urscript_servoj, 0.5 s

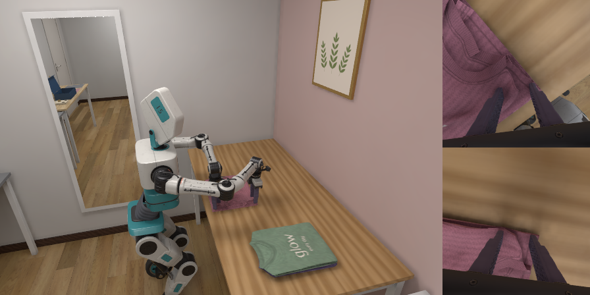R joints 82 25 -78 67 83 -92 45, 578 -160 25, 0 7 -100, -7 -99 -7, 50. L joints 94 -15 -97 81 93 -87 58, 345 -143 27, 4 6 -100, -61 -79 -7, 50. Torso joints 276. Base. Camera -15 -1469 1050, 26 87 -43, 95 -30 -3
servoj([1.4272, 0.4431, -1.3675, 1.1659, 1.4472, -1.6024, 0.7793]) # right
rq_move(155) # right
servoj([1.6415, -0.2661, -1.6870, 1.4085, 1.6271, -1.5113, 1.0056]) # left
rq_move(155) # left
set_torso([0.276])
set_base([0.000, 0.000, 0.0000])

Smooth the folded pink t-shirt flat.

servoj([1.4107, 0.4401, -1.3714, 1.1597, 1.4382, -1.5864, 0.7756]) # right
servoj([1.6334, -0.2666, -1.6937, 1.4069, 1.6207, -1.5052, 1.0050]) # left
set_base([0.000, 0.000, -0.0002])
